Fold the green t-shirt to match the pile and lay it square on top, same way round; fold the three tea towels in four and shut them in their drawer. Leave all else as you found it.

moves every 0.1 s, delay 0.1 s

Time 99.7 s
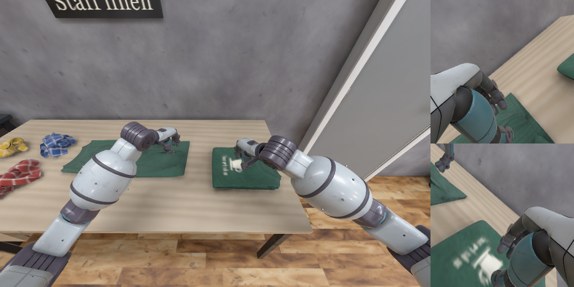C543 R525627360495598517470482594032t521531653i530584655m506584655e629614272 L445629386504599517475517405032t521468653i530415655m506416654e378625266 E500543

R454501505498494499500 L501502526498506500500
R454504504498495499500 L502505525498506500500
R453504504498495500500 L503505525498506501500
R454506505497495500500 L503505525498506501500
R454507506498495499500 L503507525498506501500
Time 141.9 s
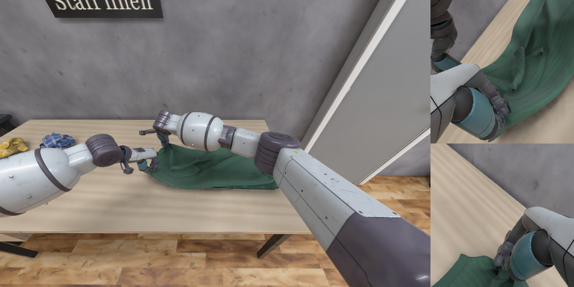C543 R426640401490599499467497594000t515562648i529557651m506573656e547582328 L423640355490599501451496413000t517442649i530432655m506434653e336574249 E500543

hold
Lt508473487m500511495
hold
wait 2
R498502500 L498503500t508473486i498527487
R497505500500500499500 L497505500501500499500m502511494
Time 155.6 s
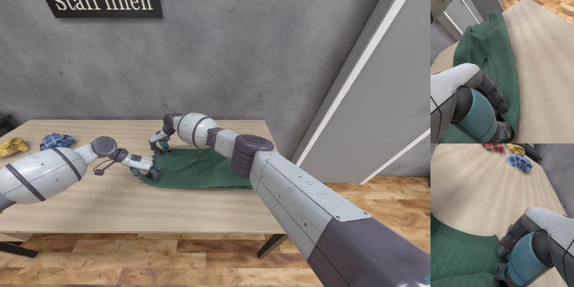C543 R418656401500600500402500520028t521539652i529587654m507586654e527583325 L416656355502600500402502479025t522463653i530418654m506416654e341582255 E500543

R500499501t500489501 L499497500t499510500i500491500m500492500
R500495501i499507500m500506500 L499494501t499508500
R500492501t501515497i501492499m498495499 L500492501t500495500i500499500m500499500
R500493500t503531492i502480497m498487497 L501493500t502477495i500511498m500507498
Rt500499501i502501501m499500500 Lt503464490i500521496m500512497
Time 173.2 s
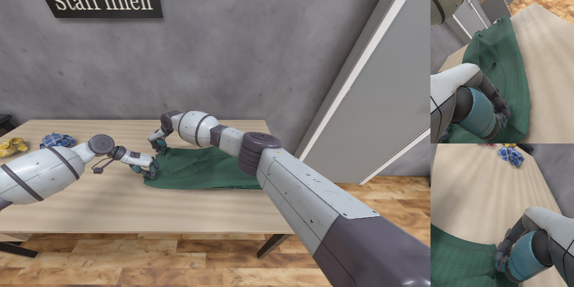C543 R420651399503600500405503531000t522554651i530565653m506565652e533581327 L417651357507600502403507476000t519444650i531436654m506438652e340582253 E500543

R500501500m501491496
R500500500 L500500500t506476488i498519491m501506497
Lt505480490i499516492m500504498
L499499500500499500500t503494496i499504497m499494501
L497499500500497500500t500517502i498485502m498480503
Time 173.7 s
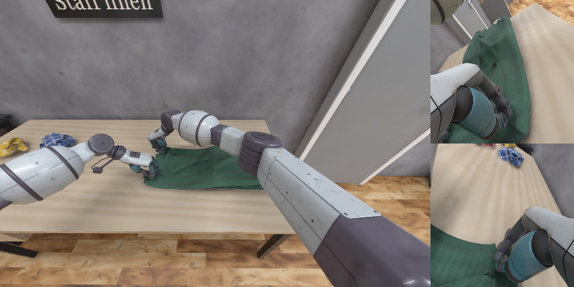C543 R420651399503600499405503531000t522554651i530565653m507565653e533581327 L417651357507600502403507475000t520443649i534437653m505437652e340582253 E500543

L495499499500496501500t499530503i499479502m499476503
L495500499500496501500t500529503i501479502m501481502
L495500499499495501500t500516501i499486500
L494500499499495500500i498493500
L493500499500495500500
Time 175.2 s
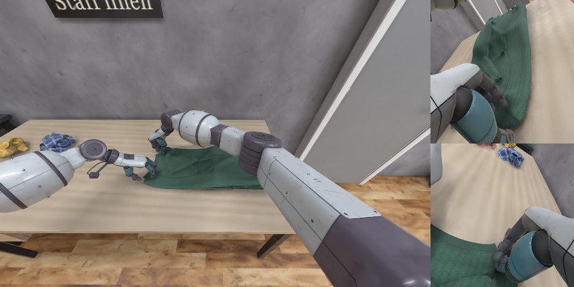C543 R420651399503600499405503531000t522554651i530565653m507565653e533581327 L411653356505600502409505459041t521473653i530411655m505411654e337578247 E500543

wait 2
L501501500
L504504502501500498500
L507507503502500496500
L505509502
L502508501
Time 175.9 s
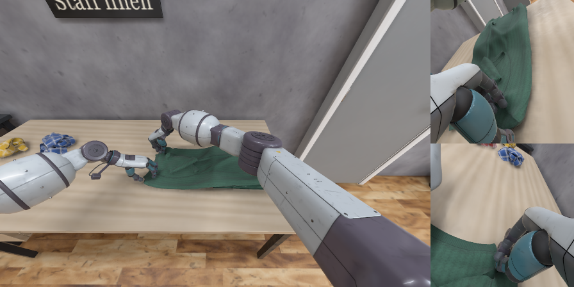C543 R420651399503600499405503531000t522554651i530565653m507565653e533581327 L413655357508600503409509459041t522473653i530411655m505411654e338580248 E500543

L501506500
hold
L500504500
hold
Lt500499501
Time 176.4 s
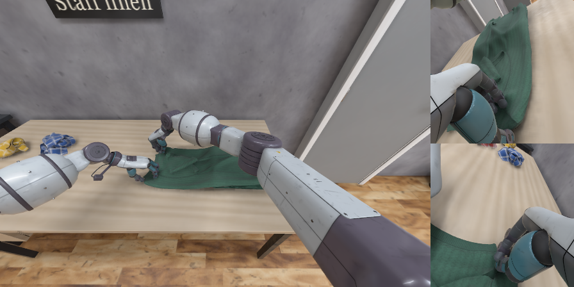C543 R420651399503600499405503531000t522554651i530565653m507565653e533581327 L413656357508600503409509459041t521473653i530411655m505411654e338581248 E500543

hold
L500503500
hold
Lt500499500
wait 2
Lt500498499i499502499m500502500
L501505501t500497499i499503499m500501500
L502505501t500498500i500501500m500499500
Lt501485497i500508499m501503499
L502506501t502470492i500517496m501508497
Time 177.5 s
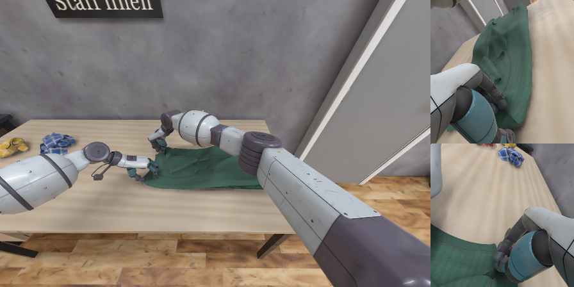C543 R420651400503600499405503531000t522554651i530565653m507565653e533581327 L413656357508600503409508459040t522473653i530413654m505412654e338581249 E500543

L502506501t504460486i500523492m501513496
L501503501t503471489i500519493m500511497
L500502500t502484494i500513496m500508499
Lt502484494i499515496m500506500
L501502500t502483493i499517495m500506499
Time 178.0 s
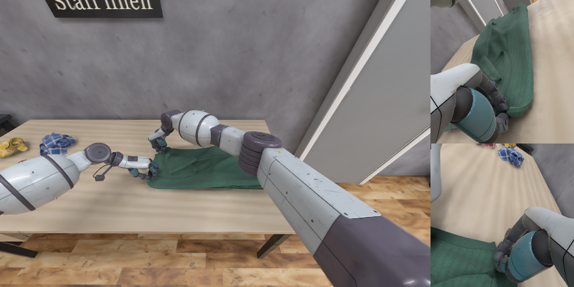C543 R420651399503600499405503531000t522554651i530565653m507565653e533581327 L414657357509600504409509459000t523445647i530427652m506426651e339582248 E500543

Lt502484493m500505499
L501502500t501487496i499514496m500504500
L501503500t501491498i499512497m500502501
L501503501t501489497m500503500
L501503501t501490497
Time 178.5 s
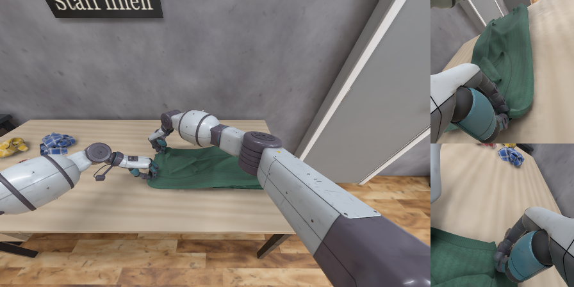C543 R420651400503600499405503531000t522554651i530565653m507565653e533581327 L415657358509600504409510459000t523446649i529428654m506429652e339582249 E500543

L501504501t501491497m500503499
L501504501
L502504501t502486495i500515495m500504499
Lt503476489i500522491m500508497
Lt504474487i499523490m500509496
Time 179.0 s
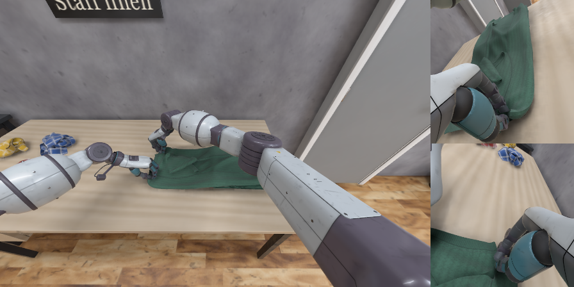C543 R420651400503600499405503531000t522554651i530565653m507565653e533581327 L415657358509600504409510459000t522446650i530429654m506430653e339582249 E500543

L502505500t504473487i499523490m501509496
Li499524490
Lt505473487
Lt504472486m500508496
Li504525489m501509496
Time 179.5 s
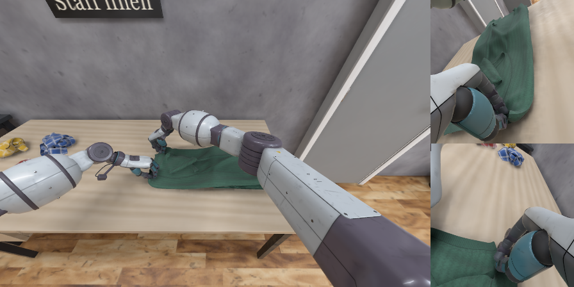C543 R420651400503600499405503531000t522554651i530565653m507565653e533581327 L416657358509600504409510459000t519446650i524429654m506431652e339582250 E500543

Lm501510496
hold
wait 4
R500500501 L500502500
R500499501 L500499500
R501497500 L501495500
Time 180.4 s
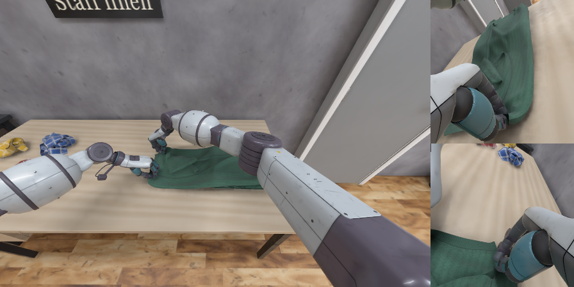C543 R420651400503600499405503531000t522554651i530565653m507565653e533581327 L416656358509600504409510459000t519446650i525429654m506431653e339582249 E500543

R503495500 L503490499
R504494500 L504487499
R504494500e507492504 L505487499
R504493500500500501500e509489505 L506488499500500502500t507470485
R505492500500500502500e512491504 L506488499500500503500
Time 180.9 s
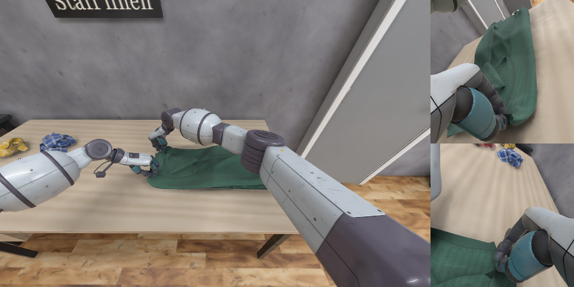C543 R422648399503600500405503531000t522554651i530565653m507565653e537578328 L418651358508600504409509459000t519446650i526430654m506431653e338580250 E500543

R506491500499500503500e513495503 L508488500499500504500i503525489
R508492499e513498502 L509489499499500504500
R507490500500500502500 L510489499499501503500
R507489500500500503500 L509488499499500503500m500510495
R508491500499500503500 L509489499500500503500
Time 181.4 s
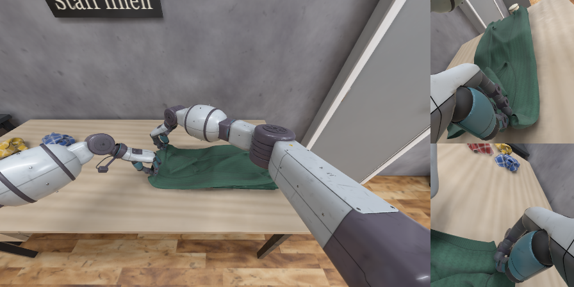C543 R425642399499600500405499531000t522554651i530565653m507565653e544576330 L422644357502600503408503460000t522445650i535433654m506432653e339579253 E500543

R507491499499500503500 L509489499500500503500i494521490
R508489500500500503500 L509489499500500503500t505471485
R508489500500500503500 L510489499500500503500
R509490500500500503500 L510489500500500503500
R509490500500500503500 L510489500500500503500
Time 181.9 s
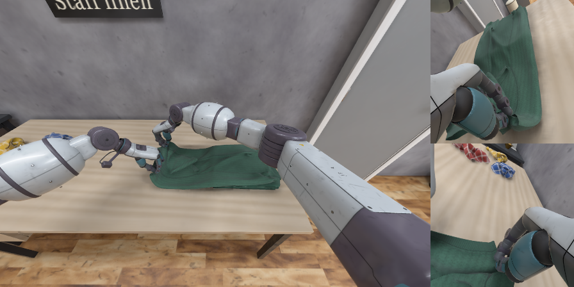C543 R429637399493600499405494531000t522554651i530565653m507565653e552576330 L427638357496600503409497459000t522444650i535433654m505433653e340578256 E500543

R509490500500500503500 L510490500500500504500
R509489500500500504500 L509489500500500503500
R509490500 L509490500499500503500
R509491500499500502500e512497500 L508492500
R506493500499500502500e509497500 L506494500500500502500
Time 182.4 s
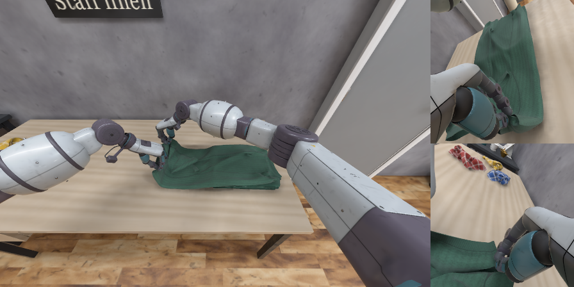C543 R433631399488599499406489531000t522554651i530565653m507565653e560576330 L432633357490599502409492459000t522444650i535433654m505433653e342578260 E500543

R504496500 L503496500
R502498500500500501500
L500499500
hold
hold
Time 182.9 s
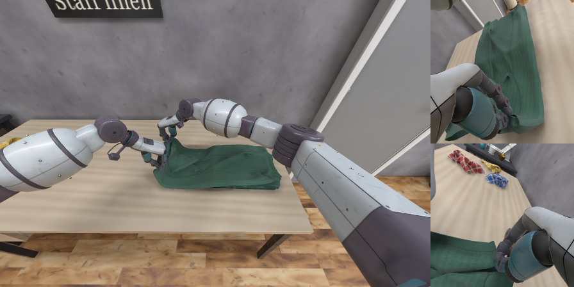C543 R435630399486599499406487531000t522554651i530565653m507565653e561576329 L433631357489599502409491459000t522444650i535433654m505433653e342578261 E500543

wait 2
R503497499 L503496499500500501500
R506493499500500501500 L507492499500500502500
R510487500500501502500 L512487500500499502500e503496510
R513485500500502502500 L515484500500498503500
R516483500499502502500 L517481499500498503500
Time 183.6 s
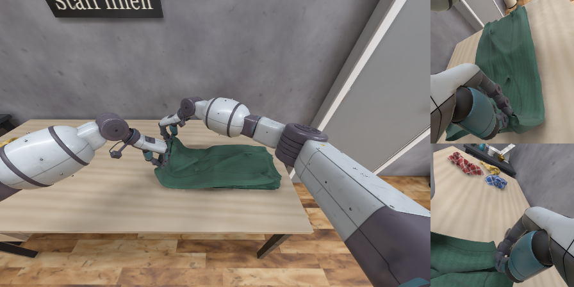C543 R438626399484599499406485532000t522554651i530565653m507565653e567575329 L436627356486599502410488459000t522444650i535433654m505433653e344577265 E500543

R516483499499501502500 L518480499500498503500
R517482500499501503500 L518480500500498504500
R516481500499502503500e520493498 L518481500500498504500
R517482500499502503500 L519480500500499504500i494522490
R518482500500501502500 L519480500500499504500
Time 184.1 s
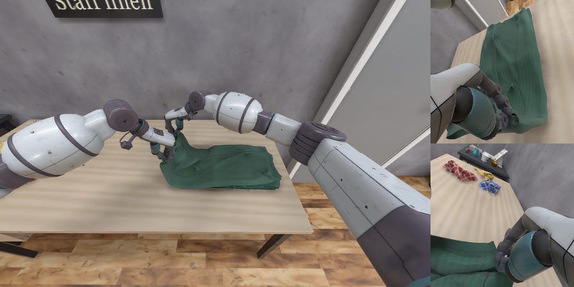C543 R446616399479598499408481535000t522554651i531565653m507565653e577572328 L445617356480598502412483455000t522444650i535433654m505433653e349577275 E500543

R519483499500501502500 L519482499500498503500
R518481500499502503500 L519481499500498503500i497523489m502510496
R518481500499501503500 L519481499500499503500
R519482500500500503500 L520481500500500503500
R519482500500500503500e518494496 L520482501500500503500t505470485
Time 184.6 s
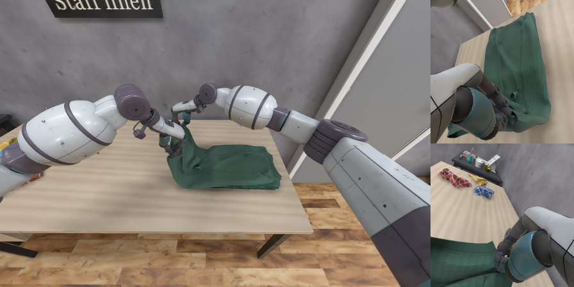C543 R456606398475597499410477537000t522554651i531565653m507565653e588571326 L455606356474597502414478453000t521444650i533433654m506433653e356577286 E500543

R520482501 L520482501500500503500
R520481500499500502500 L520481500500500503500
R520482500499500503500 L520482500500500503500i496523489
R520482500500500503500 L521482500500500503500
R521483501500500503500 L521483500500500503500
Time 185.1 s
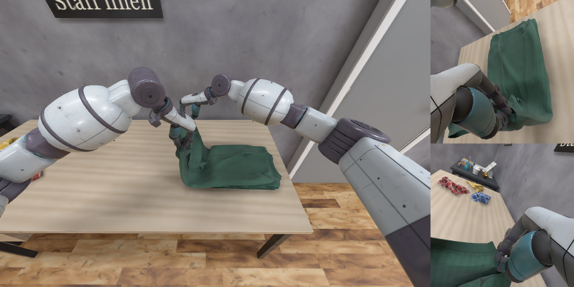C543 R467596398470595499412472538000t522554651i531565653m507565653e597568323 L466596356469595502416473453000t520444650i531432654m506432653e366574298 E500543

R521483500500499503500 L521484500500500503500i499525488
R522484500500499503500e517496494 L522484500500500503500m501512494
R522485500500500503500 L523485500500500503500e521489521
R522485501500500503500 L523486500500500503500
R523485500500500503500 L523485500500500503500
